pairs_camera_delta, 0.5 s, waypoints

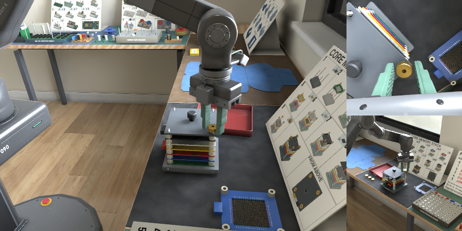R 95 25 664, 4 86 50, 70 34 -63, 31. Base. Camera 1241, -4 -86 -50

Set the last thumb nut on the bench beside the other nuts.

position x=+1 y=+0 z=+0 rotation rx=-0.8 ry=-16.2 rz=-9.7 grip=-17 | base forward=+0 left=+0 turn_left=+0.0
